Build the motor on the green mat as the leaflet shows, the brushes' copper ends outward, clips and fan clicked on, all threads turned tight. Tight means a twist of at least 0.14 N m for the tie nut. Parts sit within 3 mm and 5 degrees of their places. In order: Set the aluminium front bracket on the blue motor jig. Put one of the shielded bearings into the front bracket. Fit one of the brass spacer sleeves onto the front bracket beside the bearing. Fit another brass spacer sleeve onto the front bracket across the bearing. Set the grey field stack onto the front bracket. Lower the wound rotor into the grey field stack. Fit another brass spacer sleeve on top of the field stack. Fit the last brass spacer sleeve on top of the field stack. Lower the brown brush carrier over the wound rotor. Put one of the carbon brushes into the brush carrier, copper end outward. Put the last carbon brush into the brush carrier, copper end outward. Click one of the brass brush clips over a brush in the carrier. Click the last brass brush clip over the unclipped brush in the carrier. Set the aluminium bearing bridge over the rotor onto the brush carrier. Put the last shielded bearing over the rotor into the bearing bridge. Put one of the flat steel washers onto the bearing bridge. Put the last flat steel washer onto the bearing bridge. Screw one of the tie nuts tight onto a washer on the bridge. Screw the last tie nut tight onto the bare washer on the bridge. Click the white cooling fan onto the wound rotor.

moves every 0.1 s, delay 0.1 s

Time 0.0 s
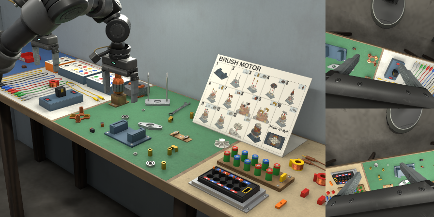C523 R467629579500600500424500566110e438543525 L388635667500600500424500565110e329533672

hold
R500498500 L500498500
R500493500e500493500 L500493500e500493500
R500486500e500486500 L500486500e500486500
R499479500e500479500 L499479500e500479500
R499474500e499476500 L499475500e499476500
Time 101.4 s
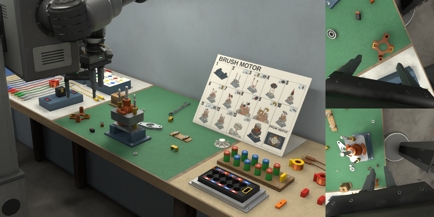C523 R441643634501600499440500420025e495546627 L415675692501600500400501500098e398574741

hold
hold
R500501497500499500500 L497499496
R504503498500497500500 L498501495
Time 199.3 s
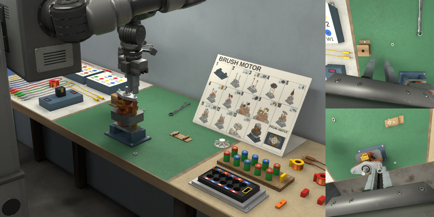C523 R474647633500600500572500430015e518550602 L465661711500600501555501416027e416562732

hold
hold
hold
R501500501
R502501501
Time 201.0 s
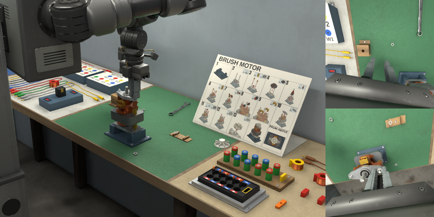C523 R475652634500600500572500430015e519555603 L465661711500600501555501416027e416562732

R500500500
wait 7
R500500500500500500510
hold
R499501500
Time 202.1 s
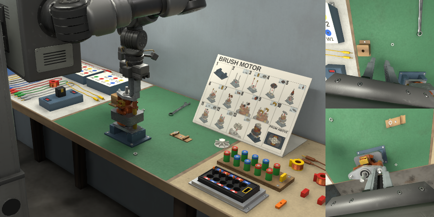C523 R475652634500600500572500430015e519555603 L465661711500600501555501416027e416562732

hold
hold
hold
R499497500
R500492500
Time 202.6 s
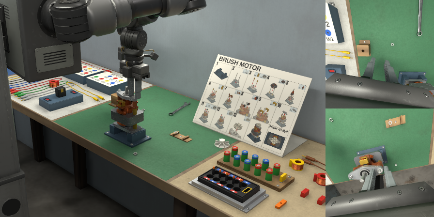C523 R475652634500600500572500430025e518555603 L465661711500600501555501416027e416562732

R503485501
R508482502500500500503
R517488504
R526499506
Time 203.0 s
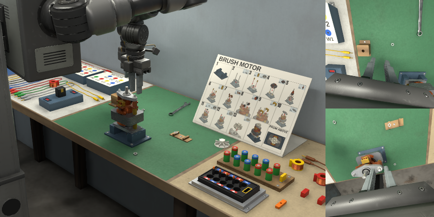C523 R477646635500600500572500430025e519551601 L465661711500600501555501416027e416562732

R536515509
R542527511
R545534512
R546537513e505522494
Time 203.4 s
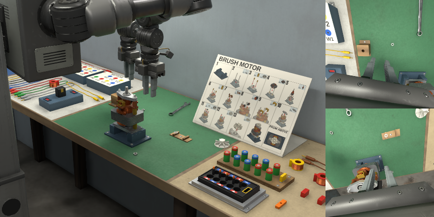C523 R491653638500600500572500430028e522554596 L465661711500600501555501416027e416562732

R544541512
R540544511
R533547509
R526547507
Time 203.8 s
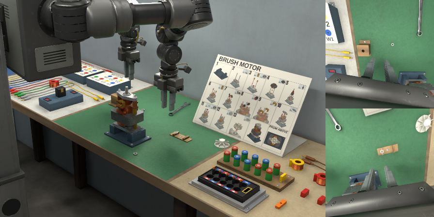C523 R507669643499600499572500430028e523564595 L465661711500600501555501416027e416562732

R517543504
R510534503
R504522502
R500512501
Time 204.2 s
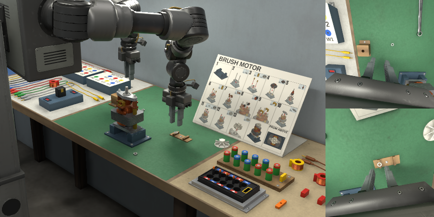C523 R514685645499600500572500430028e521576597 L465661711500600501555501416027e416562732

R499505500
hold
hold
hold
hold
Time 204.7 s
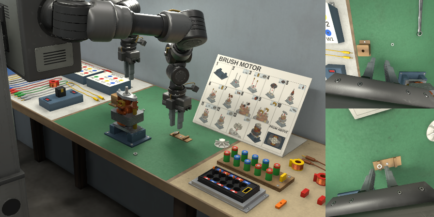C523 R514687645500600500572500430028e521579597 L465661711500600501555501416027e416562732

R500506501
R501513501
R500518500
R500515500
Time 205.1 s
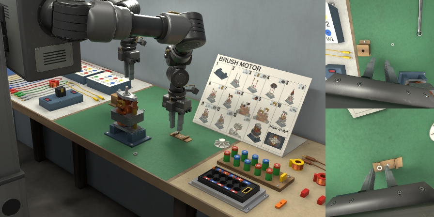C523 R514690645500600500572500430028e520581598 L465661711500600501555501416027e416562732

R500510500
hold
hold
R499500500500500500485
hold
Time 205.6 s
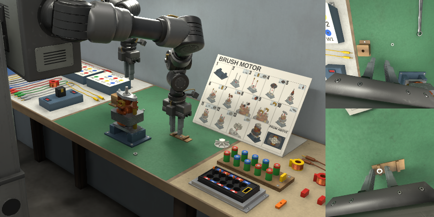C523 R514693645500600500572500430028e519584598 L465661711500600501555501416027e416562732

hold
hold
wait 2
R500496500500500500497
R500490500
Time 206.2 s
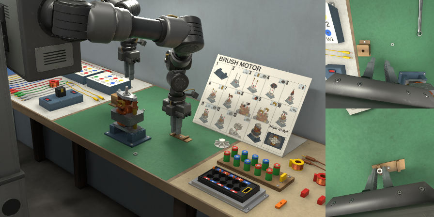C523 R514693645500600500572500430015e519584598 L465661711500600501555501416027e416562732

R499478500
R497467500
R492457500e508467496
R486451500e507463496
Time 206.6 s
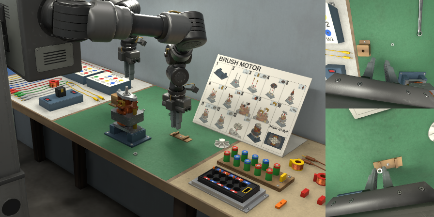C523 R514686645500600500572500430015e521579597 L465661711500600501555501416027e416562732

R480449500e504462499
R474450501
R467454502
R462458501
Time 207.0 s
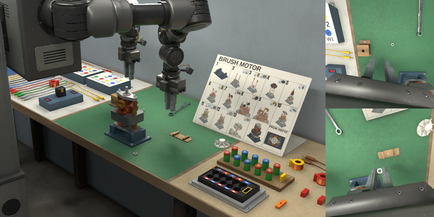C523 R507666645500600500572500430015e523564596 L465660711500600501555501416027e416561731

R458459502
R456461502
R454462502
R453464502
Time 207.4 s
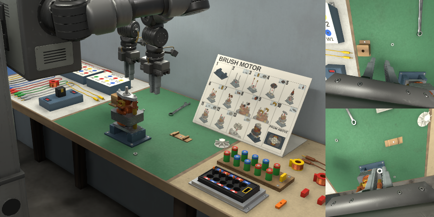C523 R493652646500600500572500430015e520554600 L465661711500600501555501416027e416562731

R451468502e478471523
R450475502e472466526
R454491501e473480527
R458507502
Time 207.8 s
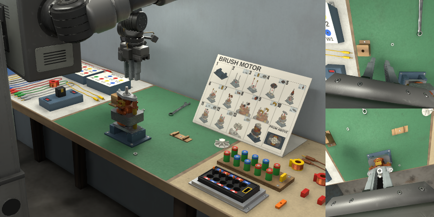C523 R472637647500600500572500430015e512543609 L465661711500600501555501416027e416562732

R469523501
R480528501
R491523500
R496513500
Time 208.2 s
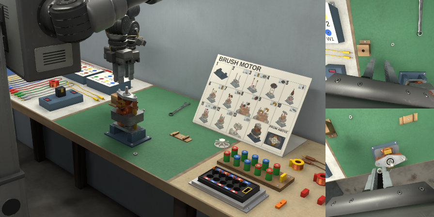C523 R459642647500600500572500430015e505547618 L464661711500600501555501416027e416562732

hold
R499501499
R500500500
hold
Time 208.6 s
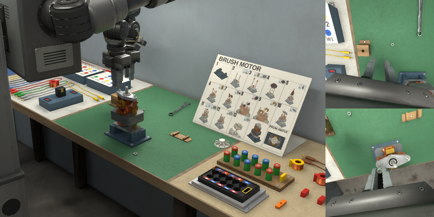C523 R458647647500600500572500430015e504549620 L465661711500600501555501416027e416562732

hold
hold
R501501501
R502501502
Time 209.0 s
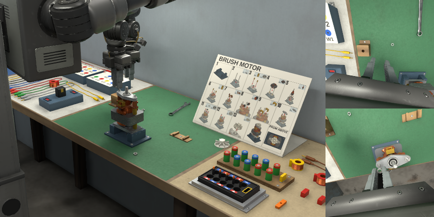C523 R458647647500600500572500430015e504550620 L465661711500600501555501416027e416562732

R503502503
R503503503
R503504502
R502505501
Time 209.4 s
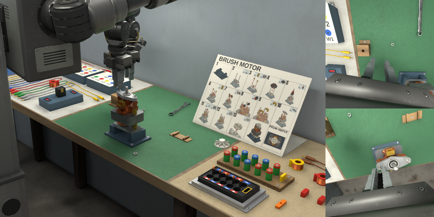C523 R459648648500600500572500430015e504550619 L465661711500600501555501416027e416562732

R501505500
R500506500
R500506500
R500506500
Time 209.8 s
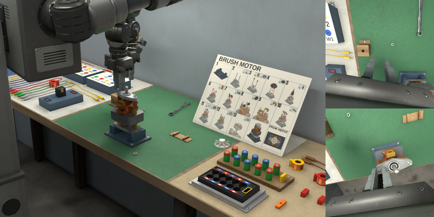C523 R460650649500600500572500430015e505552620 L465661711500600501555501416027e416562732

R500504500
R500503500
hold
hold
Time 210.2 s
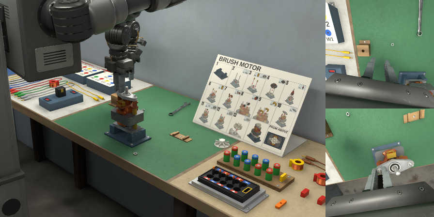C523 R460652649500600500572500430015e505553620 L465661711500600501555501416027e416562732

R500500500
hold
hold
hold
R500500499500500500510
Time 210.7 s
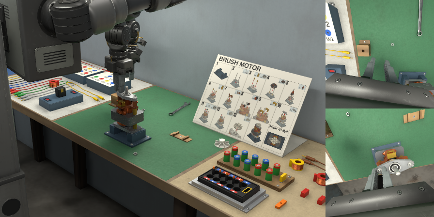C523 R460652649500600500572500430015e504553620 L465661711500600501555501416027e416562732

hold
hold
hold
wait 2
R499496500 L501502499
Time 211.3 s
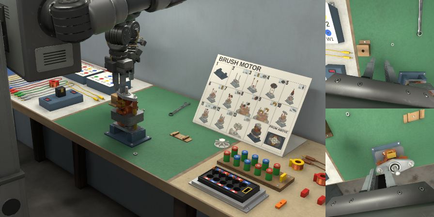C523 R460652649500600500572500430025e505553620 L465661711500600501555501416027e416562732

R500491500 L503505498
R501480498 L508512496
R502472494500499500500 L513520494
R505470487500498500500 L519529491
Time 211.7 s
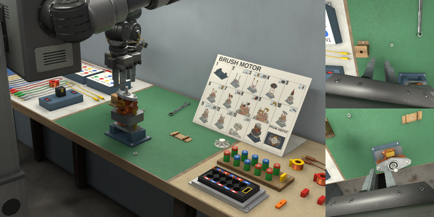C523 R460647648500600500572500430025e505551619 L467664710500600501555501416027e418563730

R509475478500497500500 L523535488
R513488467500495500500 L525539487
R516501458500494500500 L524540488
R518513452500493500500 L518536492
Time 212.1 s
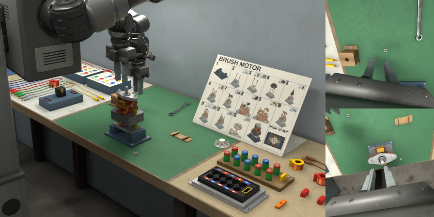C523 R463639639500600500575500434025e509543612 L476678706499600500555501416027e426574722

R519520449500492500500e525515469 L512529495
R519525448499492500500e525521467 L505519498
R519527449499493500500e525526464 L502510498
R518531451500493500500e524534461 L500503500
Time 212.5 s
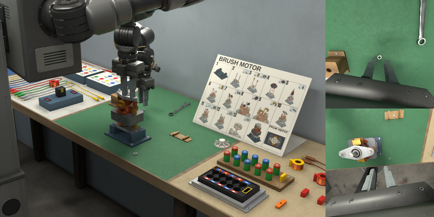C523 R471647619500600500582500442025e519548600 L480688704499600501555501416027e431583714

R517534453500493500500e522539459 L500501500
R516541456500494500500e519544456
R515543462500494500500
R512543469500495500500
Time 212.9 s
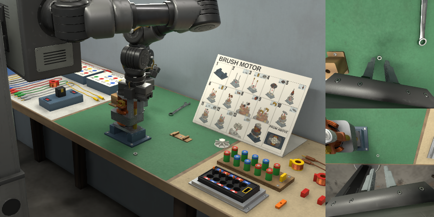C523 R477659603500600500586500449025e528563584 L480689704500600501555501416027e431584714

R509537477
R505526485500498499500
R503516491
R501507496500499500500
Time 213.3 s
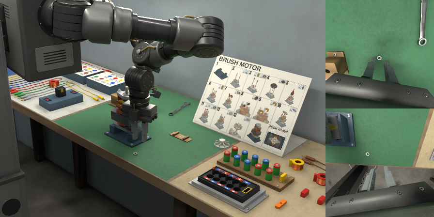C523 R481675592500600500589500454025e531578569 L480689704500600501555501416027e431584714

hold
hold
hold
L500506501500501500500
L500513502
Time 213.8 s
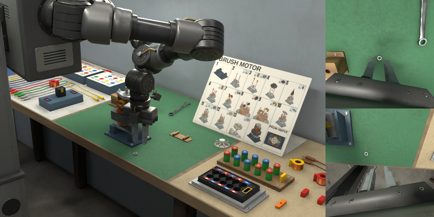C523 R481676591500600500589500454025e531580566 L480689704500600501555501416027e431584714

L500517501
L500515501
L500510501
L500504500
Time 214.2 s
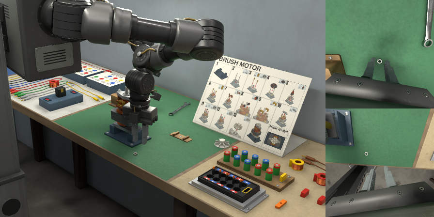C523 R481676591500600500589500454025e531580566 L480694705500600501554501416027e432588712

L500500500
L499500499500500500483
L500500500
hold
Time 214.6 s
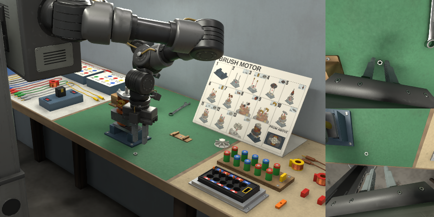C523 R481676591500600500589500454025e531580566 L480695705500600501554501416027e432589711

hold
hold
L500500500500500500497
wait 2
L499496500
L499490499
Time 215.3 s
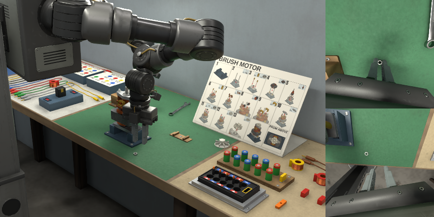C523 R481676591500600500589500454025e531580566 L480695705500600501554501416012e432589711

L499479498500499500500
L498469495500496500500
L495460489500492500500
L493456481500488500500
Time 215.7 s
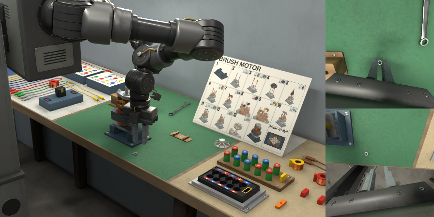C523 R481676591500600500589500454025e531580566 L480690704500600501555501416012e431584714

L490457473500483500500e497474510
L488460465500478501500e499478505
L485463459499474501500e501483502
L484464455499472501500e505481497
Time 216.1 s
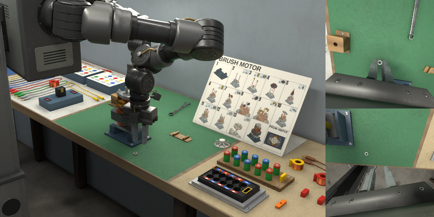C523 R481676591500600500589500454025e531580566 L477673696500600501569501428012e429574719

L484465454500470500500e512471490
L483466452500469501500e515465484
L482466452500469501500e516462480
L482466451499470501500e515462478
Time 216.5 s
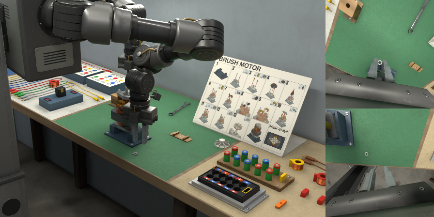C523 R481676592500600500589500454025e531580566 L470658677500600501594500465012e432563716

L483470453499470501500e515466474
L484476454499471501500
L486487460500474501500
L488497467500479501500e513497478
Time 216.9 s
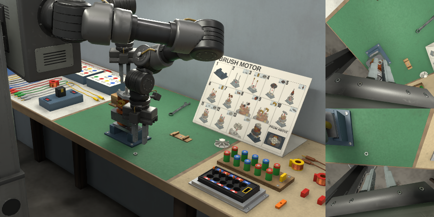C523 R481676591500600500589500454025e531580566 L463646658500600500600500505012e438551707

L491504477500485500500e510496482
L495506486499491500500e506496488
L497504493499496500500e503498493
L499502498
